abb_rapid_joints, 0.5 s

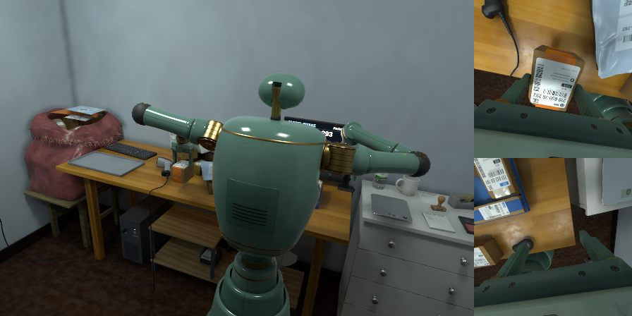R joints 86 64 -71 127 133 -123 105, 396 -268 228, 0 0 -100, 0 -100 0, 95. L joints 52 106 -63 115 115 -81 35, 313 523 154, -1 1 -100, 0 -100 -1, 80. Torso joints 289. Base. Camera -972 -243 786, 87 32 -37, 36 -93 6
T_ROB_R: MoveAbsJ [86.1,63.6,-70.8,127.4,132.5,-123.0,105.3], vmax, fine, tool0;
T_ROB_R: g_MoveTo 95.4;
T_ROB_L: MoveAbsJ [52.3,105.8,-63.3,115.5,115.4,-81.0,35.5], vmax, fine, tool0;
T_ROB_L: g_MoveTo 80.4;
Set_torso [288.9];
Set_base [0.0,0.0,0.0];

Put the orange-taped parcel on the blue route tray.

T_ROB_R: MoveAbsJ [85.8,63.5,-70.8,127.4,132.2,-122.9,105.2], vmax, fine, tool0;
T_ROB_L: MoveAbsJ [56.2,106.0,-48.7,121.7,128.4,-95.1,37.8], vmax, fine, tool0;
T_ROB_L: g_MoveTo 65.3;
Set_torso [290.3];
